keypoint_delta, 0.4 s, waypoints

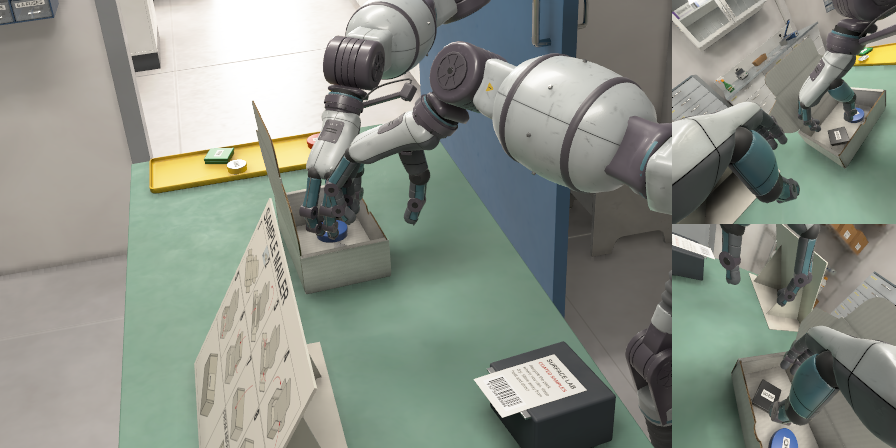R -60 723 1277, -1 100 -1, -51 -1 -86, 62, tips 21 17 153, 30 99 155, 6 99 155. L 7 638 1135, -9 100 2, 98 9 -18, 68, tips 21 -14 153, 30 -102 155, 6 -102 154. Base. Camera 1675, -5 50 86, 100 9 0

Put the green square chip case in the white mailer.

R488471575508500512495500490t500493500i500507500m500506500 L500500500504500499495500501t500500500i500500500m500500500 B500500500
